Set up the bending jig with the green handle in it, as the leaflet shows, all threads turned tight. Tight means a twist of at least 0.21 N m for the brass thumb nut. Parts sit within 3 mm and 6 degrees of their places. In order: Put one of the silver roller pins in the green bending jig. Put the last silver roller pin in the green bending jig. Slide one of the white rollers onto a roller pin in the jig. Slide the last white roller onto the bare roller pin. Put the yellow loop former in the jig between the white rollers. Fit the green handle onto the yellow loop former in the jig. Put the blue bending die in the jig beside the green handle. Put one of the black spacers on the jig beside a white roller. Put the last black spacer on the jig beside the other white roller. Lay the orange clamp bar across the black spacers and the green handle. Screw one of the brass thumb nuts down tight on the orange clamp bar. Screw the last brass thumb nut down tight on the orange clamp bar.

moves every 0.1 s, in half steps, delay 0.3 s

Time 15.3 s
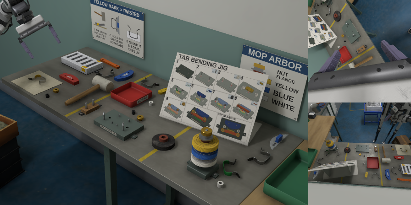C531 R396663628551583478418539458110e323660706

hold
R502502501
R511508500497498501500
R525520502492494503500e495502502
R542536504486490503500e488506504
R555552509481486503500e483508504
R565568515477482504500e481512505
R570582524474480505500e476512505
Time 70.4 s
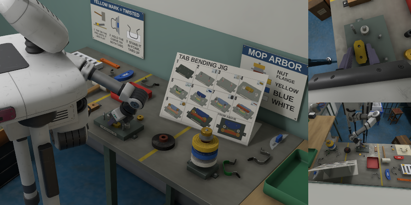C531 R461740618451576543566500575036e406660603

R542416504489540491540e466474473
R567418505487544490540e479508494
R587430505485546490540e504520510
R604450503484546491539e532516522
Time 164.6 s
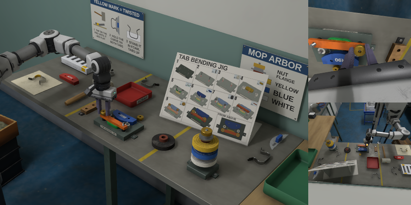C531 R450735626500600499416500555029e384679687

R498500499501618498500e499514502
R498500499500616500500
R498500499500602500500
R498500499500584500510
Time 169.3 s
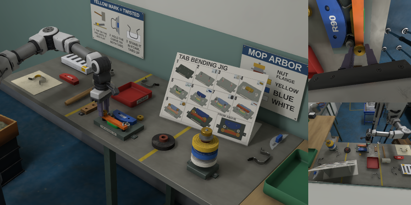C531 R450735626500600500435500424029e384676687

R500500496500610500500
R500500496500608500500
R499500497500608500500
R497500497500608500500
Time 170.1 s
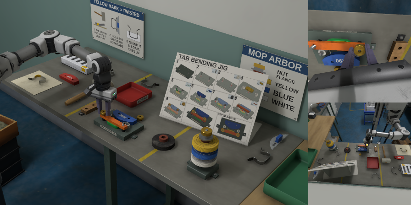C531 R451736626500600500418500558029e385679687

R497500497500562500500
R498500499500548500500
R501500498498528499504
hold
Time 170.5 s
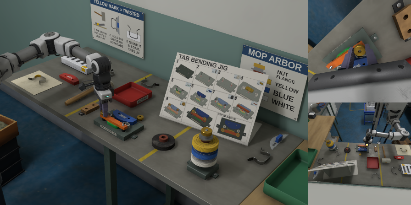C531 R450736626500600500467500595029e385681687

hold
hold
hold
hold
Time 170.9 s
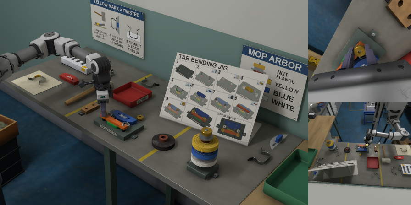C531 R450736626500600500482500598029e385681688

R501500498500502500514
hold
hold
hold
R500482500
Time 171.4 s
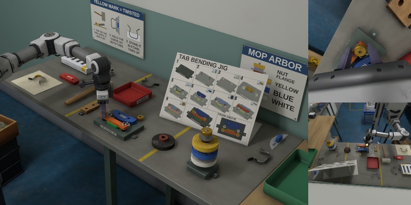C531 R450736626500600500483500599043e385681687

R500452500
R507442503500494500508
R517462505500486500500
R531490508500472500500
R544502514500460500500
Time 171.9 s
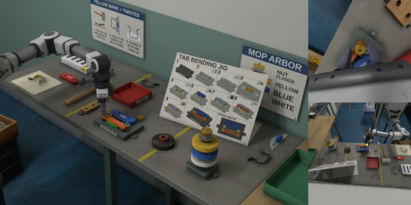C531 R450730626500600500483500599043e385677687

R560508518500446500500
R572512520500434500500
R585516524500424500500
R595520526500414500500
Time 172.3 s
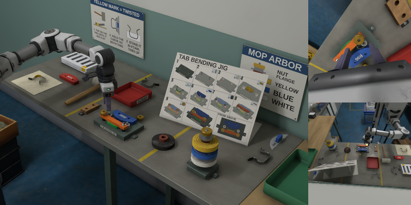C531 R457727628500600500463500593051e389676684

R597524526501412498500
R590530523501416498500
R576532520501428498500
R559536515500438500500
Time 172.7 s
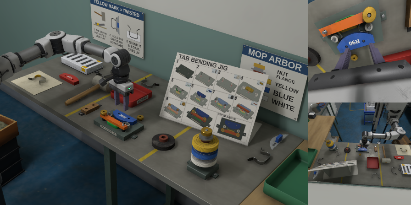C531 R474731632499600499420500560051e398677676

R539538511501450498500
R521536506501462498500
R509524504501478498500
R504512500500490500500
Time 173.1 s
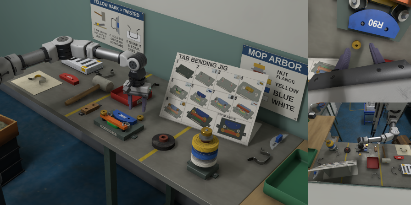C531 R488737636499600499401499515051e405680668

hold
hold
hold
hold
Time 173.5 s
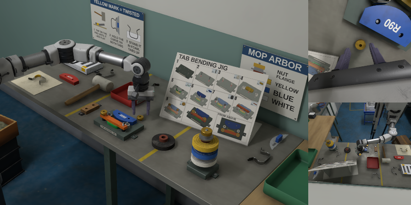C531 R490742637500600500400500501051e406682668

hold
R494512498
R491526496
R493532497500498500500
R498526499
hold
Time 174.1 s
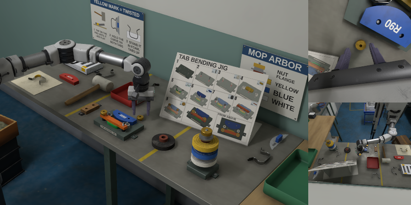C531 R490743636500600500400500501051e405683668

hold
R500500500
R500500500501500498460
R500500500500500500460
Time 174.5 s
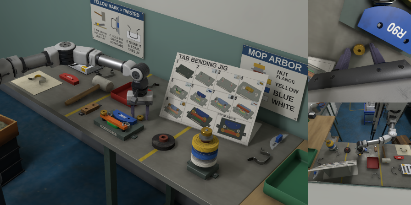C531 R489747636500600500400500500051e405685669

R500500500500500500460
R500500500500500500460
R500500500500500500469
hold
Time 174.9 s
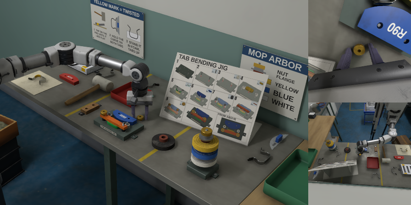C531 R489747636500600500400500500031e405685669

R500500500
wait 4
R500486500500494500500
R500470500500486500500e500490500
R499458497500474500500e497486501
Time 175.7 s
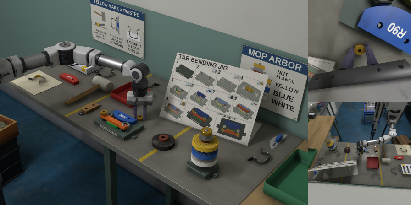C531 R489747636500600500400500500029e405685669

R497456497500462500500
R494450489500450500500
R490440481500438500500
R480440464500426500500
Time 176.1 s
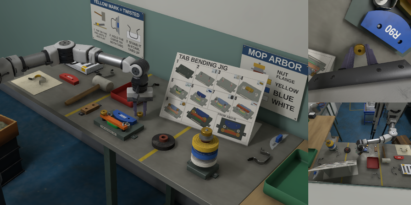C531 R489741636500600500401500484029e405682669

R470446447498418499500
R461464430498412499500
R458480423499410502500
R459494425499414502500
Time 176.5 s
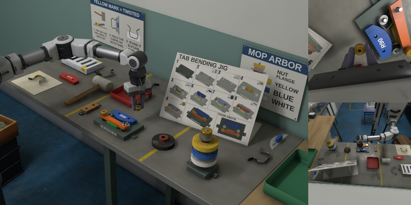C531 R485729629500600500420500440029e404675669

R463500431499422502500
R469504442498434499500
R474506453500446500500
R481510467500460500500
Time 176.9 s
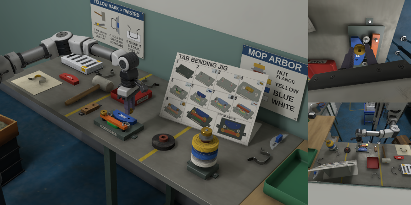C531 R477727615500600500466500406029e404672667

R489510478500472500500
R496508490498484499500
R497504497
R498502499500498500500
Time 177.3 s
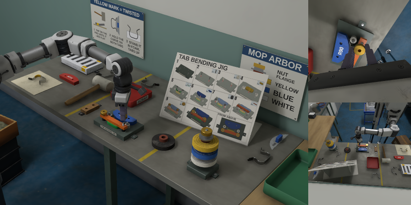C531 R473728607500600500496500400029e405671666

hold
hold
hold
hold
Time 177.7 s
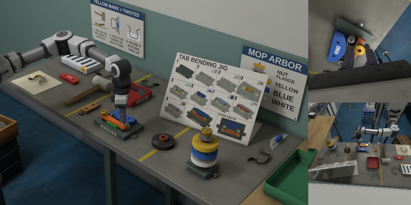C531 R473729607501600500499500400029e405671666

R500502500
R501506498
R501510498
R500510500
R500510500
R500510500
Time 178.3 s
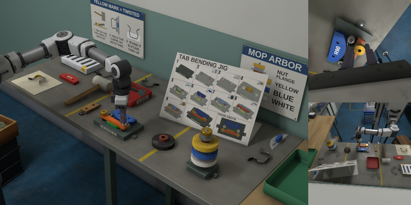C531 R473730606500600500499500400029e406672666

R500510500
R500510500
R500510500
R500510500
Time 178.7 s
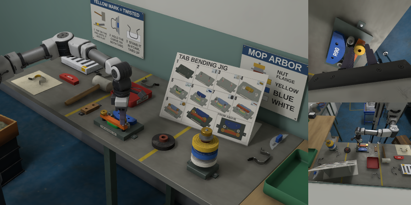C531 R473732606501600500499500400029e406673666

hold
hold
R500502500500528500505
R500500500500558500500
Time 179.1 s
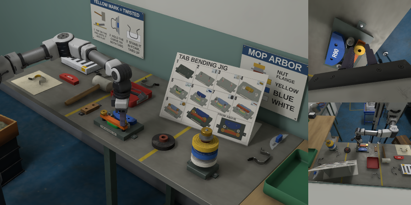C531 R473734606501600500499500400029e406673666

R500500500500588500500
R500500500500602500500
R500500500502612501500
R500500500502614501500
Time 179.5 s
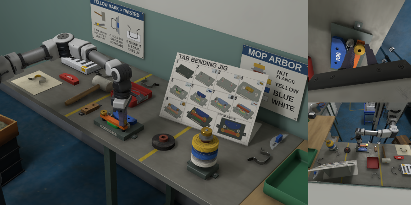C531 R473734606500600500466500406029e406674666

R500500500500614500500
R500500500500614500500
R500500500500614500500
R500500500500612500500
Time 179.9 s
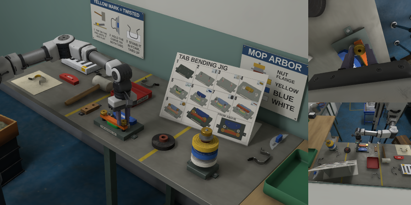C531 R473734606500600500410500456029e406676666

R500500500501612498500
R500500500501614498500e502516501
R500500500501614498500
R500500500500614500500
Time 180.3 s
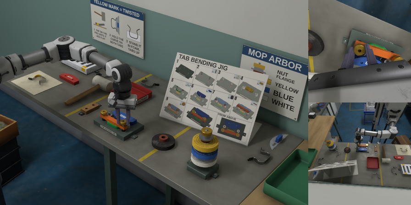C531 R473734606500600500405500532029e406677667

R500500500502614501500
R500500500502614501500
R500500500502614501500
R500500500502610501500
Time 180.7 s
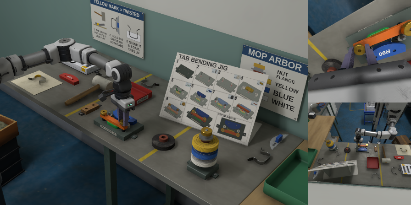C531 R473734606500600500456500590029e406680667

R500500500503598499500
R500500500501580498510
R500500500500554500509
R500500500500528500500
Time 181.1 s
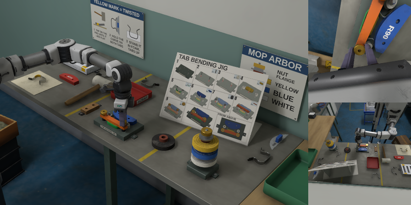C531 R473734606500600500528500596029e406680667

R500502500500506500500
R500502500500488500500
R500500500500464500500
R500500500500440500500
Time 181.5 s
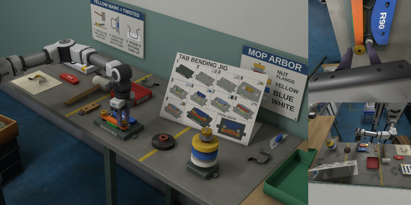C531 R473734606500600500551500586038e406681667

R500500500500414500500
R500500500500396500500
R500498500500386500500
R500500500500384500500e500502500
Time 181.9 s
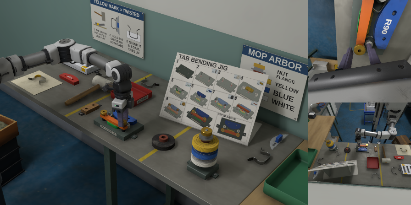C531 R473734606500600500515500599038e406680667

R500500500500384500500
R500500500498386499500
R500498500498386499500
R499500502498384499500
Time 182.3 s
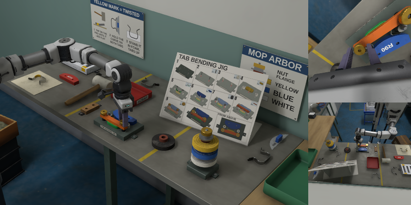C531 R473734606500600500441500581038e406680666

R500502500499384502500
R500502500500384500500
R500500500500384500500
R500498500498384499500
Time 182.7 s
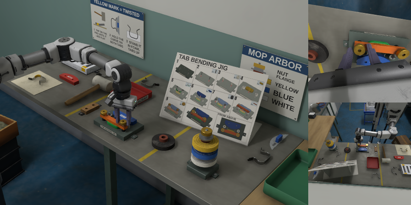C531 R473734607500600500401500514038e406678667

R500498500498384499500
R500500500500384500500
R500502500500386500500
R500502500500386500500
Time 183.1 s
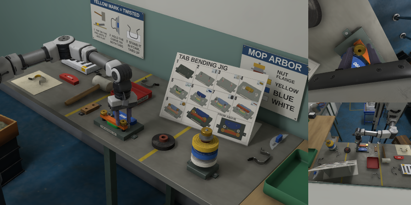C531 R473734606500600500421500439038e406676666

R500500500498384499500e497496503
R500498500498384499500
R500500500500384500500
R500500500500384500500
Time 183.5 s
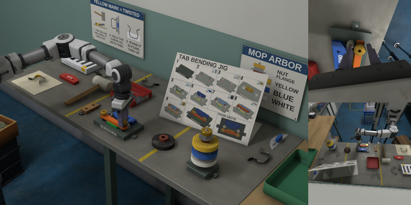C531 R473734606500600500487500401038e406674666

R500500500500384500500
R500500500498384499500
R500500500498386499500
R500500500500386500500
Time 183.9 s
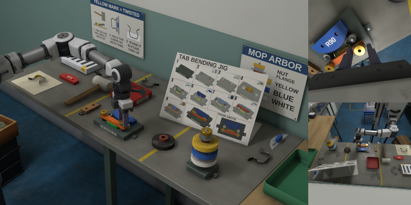C531 R473734606500600500562500422038e406672666

R500500500500384500500
R500500500500386500487e499490497
R500500500500400500500
R500500500499420502500
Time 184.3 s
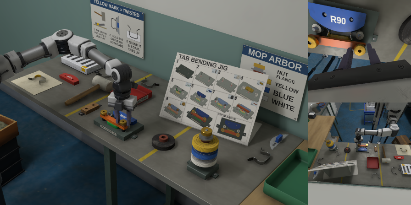C531 R473734606501600500599499489038e405669665

R500500500498454499500
R500500500498482499500
hold
R500500500500500500494
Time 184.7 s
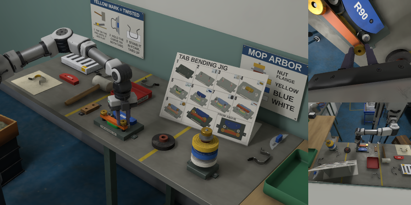C531 R473734606500600500590500544029e405667665

hold
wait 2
R500500500500528500500
R500500500502558501500
R500500500502588501500
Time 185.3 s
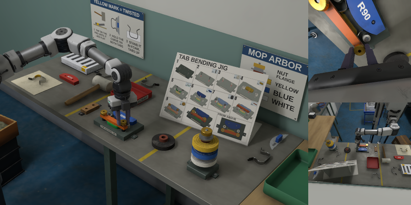C531 R473734606501600500589499545029e405667665

R500500500500604500500
R500500500500612500500
R500500500500614500500
R500500500500616500500
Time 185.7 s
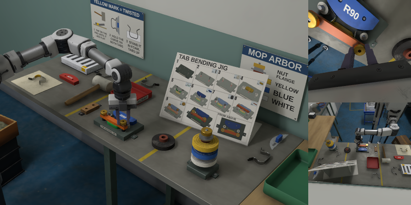C531 R473734606500600500600500494029e405669665

R500500500500616500500
R500500500502616501500
R498500499502616501500
R498500499500616500500
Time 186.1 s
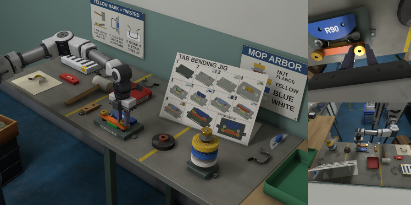C531 R473734606500600500566500424029e406672666

R498500499500616500500
R500500500500614500500
R500500500502614501500
R499500502502616501500
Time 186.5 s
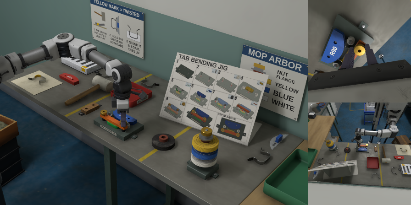C531 R473734606500600500492500400029e406674666

R499500502500616500500
R499500502501616498500
R499500502501614498500
R500500500502616501500
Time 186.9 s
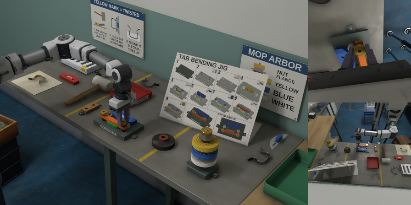C531 R473734606500600500423500436029e406676666

R500500500502616501500
R500500500502616501500
R499500502500614500500
R500500500500614500500
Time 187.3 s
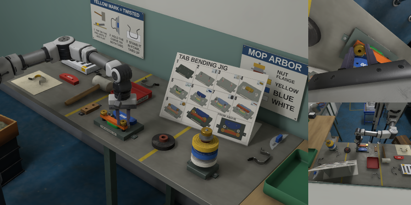C531 R473734606500600500400500510029e406677666

R502500501500616500500
R502500501501616498500
R502500501501616498500e503510499
R502500501503614499500
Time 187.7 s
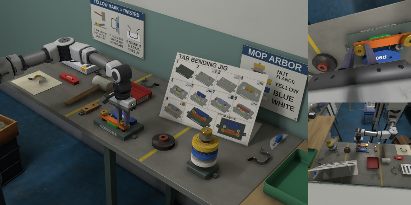C531 R473734606500600500437500577029e406679667

R502500501503612499500
R500500500500600500500
R500500500500580500510
R500500500500552500509
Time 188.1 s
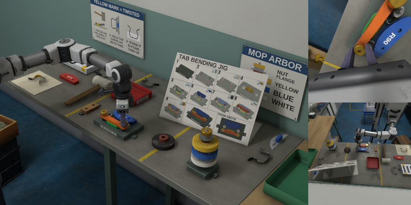C531 R473734606500600500501500600029e406680667

R500500500501528498500
R500500500500506500500
R500500500500490500500
R500500500500464500500
